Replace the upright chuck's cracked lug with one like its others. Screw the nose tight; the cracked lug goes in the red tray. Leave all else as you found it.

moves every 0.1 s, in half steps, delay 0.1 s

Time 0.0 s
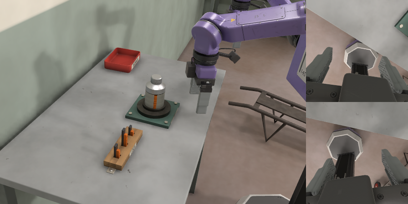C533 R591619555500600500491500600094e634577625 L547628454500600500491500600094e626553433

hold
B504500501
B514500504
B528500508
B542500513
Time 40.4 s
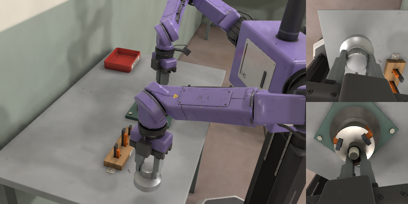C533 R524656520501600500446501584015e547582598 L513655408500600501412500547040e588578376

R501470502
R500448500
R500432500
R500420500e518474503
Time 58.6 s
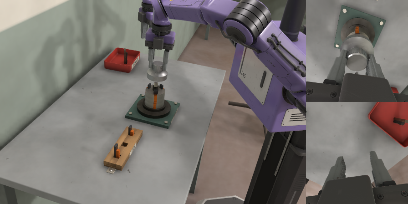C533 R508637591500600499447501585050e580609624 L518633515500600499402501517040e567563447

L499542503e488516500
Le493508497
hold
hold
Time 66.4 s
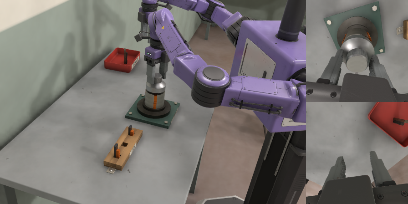C533 R508637590500600500447500585050e580609624 L518646516500600500447500415053e551603440

L500498500500356500500
L500498500500356500500e506454498
L500498500500354500500
L500498500500354500500e511450502
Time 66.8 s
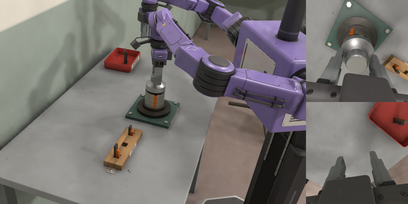C533 R508637590500600500447500585050e580609624 L518646516500600500526500403053e552594439

L500498500500356500500
L500500500500356500500e515452505
L499500498500356500500
L501500497500356500500
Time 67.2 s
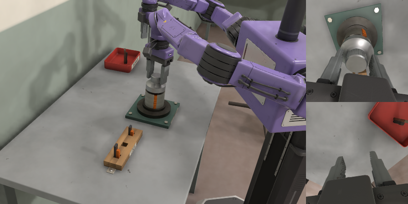C533 R508637590500600500447500585050e580609624 L518646516500600500589500454053e554586441

L502498499500356500500e520450513
L500498500500356500500
L500498500502356499500e522456519
L500498500500356500500
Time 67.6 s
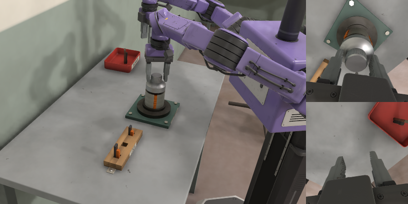C533 R508637590500600500447500585050e580609624 L518645516500600500597500524053e557579442

L500498500500354500500e527458523
L500498500500354500500
L500500500500356500500
L499498498502356499500e522474519
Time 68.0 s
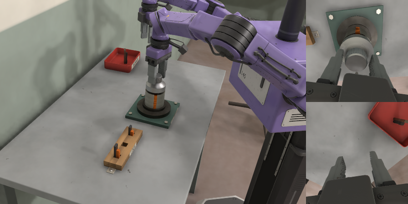C533 R508637590500600500447500585050e580609624 L518645516500600500538500592053e563570448

L499500498500356500500e510488508
L501498497500356500500e502496499
L501500497500356500500e499500498
L502500499500356500500e498502497
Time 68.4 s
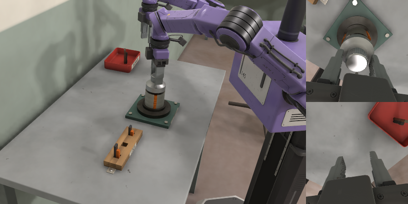C533 R508637590500600500447500585050e580609624 L518645516500600500458500591053e564568449

L500500500500356500500e502500499
L500498500500366500500e504498502
L500500500500384500500e504496502
L500498500500422500500
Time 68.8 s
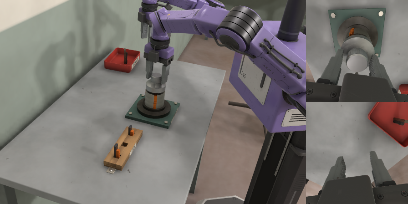C533 R508637590500600500447500585050e580609624 L518645516500600500406500534053e564568449

L500500500500458500500
hold
L500500500500496500460
L500500500500500500460
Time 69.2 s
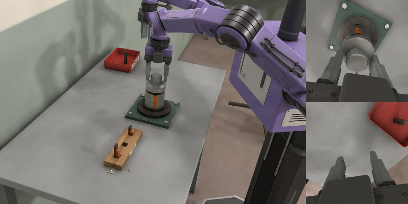C533 R508637590500600500447500585050e580609624 L518645516500600500400500508053e565568450

L502500499500500500460
L502500499500500500490
L502500499500506500490
L502500499500528500490e491510489
L502500499500558500500
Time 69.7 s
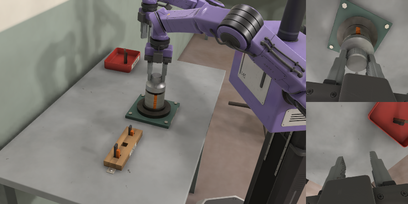C533 R508637590500600500447500585050e580609624 L518645516500600500400500509040e564568449

L502500499500594500500e477528475
L502500499500620500500
L502500499500636500500e471544469
L502500499500642500500
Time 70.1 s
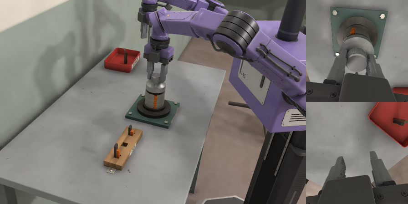C533 R508637590500600500447500585050e580609624 L518645516500600500419500558040e560573446

L502500499500644500500e471550473
L502500499502646499500
L502500499502646499500e474552478
L502500499502646499500
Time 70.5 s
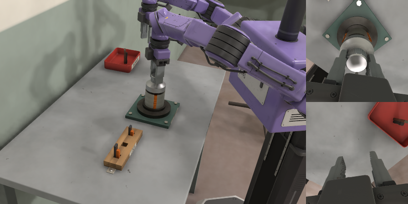C533 R508637590500600500447500585050e580609624 L518645516500600500477500597040e557579442

L502500499502644499500e480554484
L502500499500644500500e482556487
L502500499500644500500
L502500499500644500500e487552494
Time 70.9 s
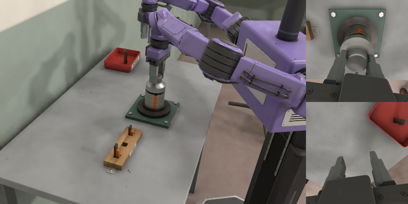C533 R508637590500600500447500585050e580609624 L518645516500600500564500577040e553589440

L502500499500644500500e488556496
L502500499500644500500
L502500499500644500500e493552500
L502500499500644500500e496552500
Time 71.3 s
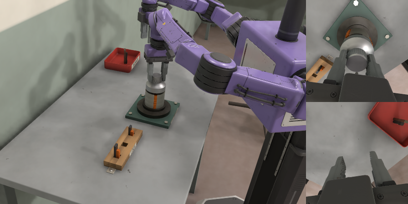C533 R508637590500600500447500585050e580609624 L518645516500600500600500505040e551598439

L502500499500644500500
L502500499500646500500e496556509
L502500499500646500500
L502500499500644500500e501554513
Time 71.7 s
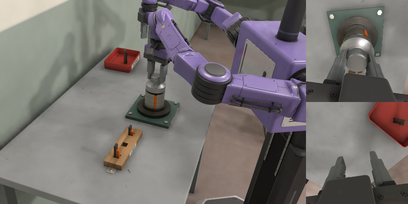C533 R508637590500600500447500585050e580609624 L518645516500600500571500430040e551607440

L502500499500644500500e503538508
L502500499500644500500e502522503
L502500499500644500500e501508502
L502500499500644500500e502506499
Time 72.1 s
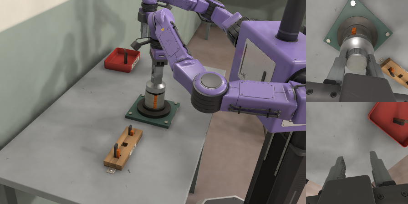C533 R508637590500600500447500585050e580609624 L518645516500600500507500400040e551611442

L502500499500644500500e500500500
L502500499500646500500e501500497
L502500499500646500500e500500500
L502500499500644500500e500502500
